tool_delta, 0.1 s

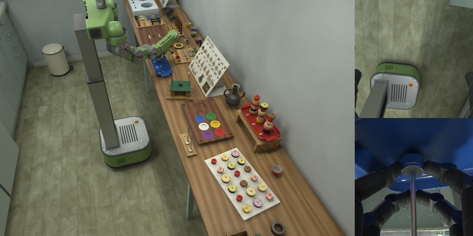R -175 1252 1970, -57 82 -1, 2 0 -100, 18, tips 18 -17 146, 18 17 146, -18 6 142, -18 -6 142. L -630 1208 2402, 0 100 0, 92 0 38, 126, tips 18 74 147, 18 -74 147, -18 -74 147, -18 74 147. Base. Camera 2141, 0 71 70, 100 0 0

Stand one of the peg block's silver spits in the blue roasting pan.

R503500505500500500485t500511496i500485493m500496498r500504498 L500500500 B500500500
